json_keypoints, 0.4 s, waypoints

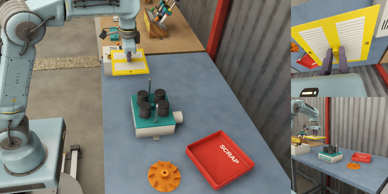R 502 186 222, 0 0 -100, -1 100 0, 16. Base. Camera 437 -581 715, 13 72 -68, 99 -15 3
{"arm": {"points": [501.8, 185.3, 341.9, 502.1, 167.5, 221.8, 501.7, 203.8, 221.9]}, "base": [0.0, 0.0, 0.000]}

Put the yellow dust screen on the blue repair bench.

{"arm": {"points": [472.0, 238.7, 210.3, 472.1, 229.1, 90.2, 471.9, 249.5, 90.3]}, "base": [0.0, -0.1, 0.000]}
